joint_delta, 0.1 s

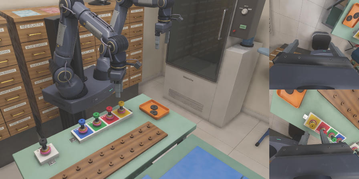R joints -63 33 -71 98 12 69 148, 434 -188 138, 0 0 -100, 40 -92 0, 40. L joints -24 14 -11 78 -17 92 13, 443 214 259, 0 0 -100, 0 -100 0, 110. Torso joints 460. Base. Camera 928 -832 624, -46 73 -50, 84 54 1

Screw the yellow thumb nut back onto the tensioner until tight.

R498456504494455520416540 B500500500
